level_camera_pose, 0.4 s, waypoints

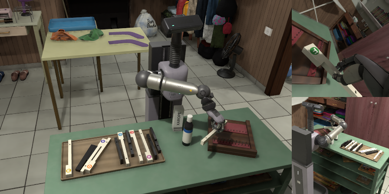R 355 812 946, 0 100 -2, 71 -1 -70, 9, tips 12 28 104, 20 50 105, 5 50 105, -9 36 47. Base. Camera 945, 1 55 83, 100 -2 0
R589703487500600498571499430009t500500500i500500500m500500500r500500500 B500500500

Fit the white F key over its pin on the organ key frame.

R613711506502600499596498471000t502513495i499494498m500494497r500500501
